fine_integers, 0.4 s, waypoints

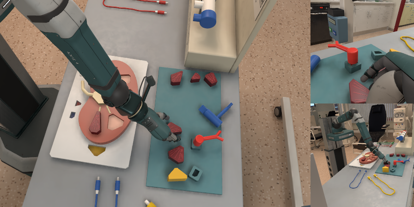R 735 58 882, 35 48 -81, 80 -59 0, 41, tips 15 7 125, 15 83 125, 6 44 74. Camera 779 -253 1664, -15 42 -90, 90 44 5
73469,5761,88171,-24484,-12355,-8025,4137,1515,707,12473,1490,8315,12546,607,4373,7426

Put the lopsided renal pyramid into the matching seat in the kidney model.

73472,5765,88170,-24498,-12351,-8023,3310,1515,1086,12473,1491,7477,12547,608,4374,7437
